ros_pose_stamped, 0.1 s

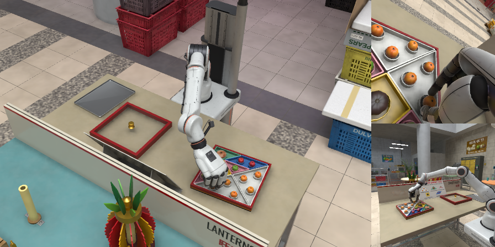R 649 460 44, 0 0 -100, 21 98 0, 11, tips 21 42 176, 22 87 178, 10 62 95, -14 59 85, -31 58 76. Base. Camera 1650 963 1348, -63 -41 -66, -56 83 2
pose: {position: {x: 0.6490, y: 0.4596, z: 0.0444}, orientation: {x: 0.104, y: 0.995, z: -0.001, w: 0.001}}
gripper: {position: 0.0110}
thumb: {thumb_x: 0.0215, thumb_y: 0.0421, thumb_z: 0.1762}
index: {index_x: 0.0219, index_y: 0.0866, index_z: 0.1783}
middle: {middle_x: 0.0096, middle_y: 0.0622, middle_z: 0.0951}
ring: {ring_x: -0.0145, ring_y: 0.0593, ring_z: 0.0847}
little: {little_x: -0.0306, little_y: 0.0576, little_z: 0.0765}
base: {forward: 0.0000, left: 0.0000, turn_left: 0.000}

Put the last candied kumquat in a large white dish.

pose: {position: {x: 0.6486, y: 0.4594, z: 0.0421}, orientation: {x: 0.104, y: 0.995, z: -0.001, w: 0.001}}
gripper: {position: 0.0000}
thumb: {thumb_x: 0.0215, thumb_y: 0.0451, thumb_z: 0.1763}
index: {index_x: 0.0220, index_y: 0.0831, index_z: 0.1773}
middle: {middle_x: 0.0090, middle_y: 0.0624, middle_z: 0.0982}
ring: {ring_x: -0.0145, ring_y: 0.0587, ring_z: 0.0864}
little: {little_x: -0.0298, little_y: 0.0571, little_z: 0.0784}
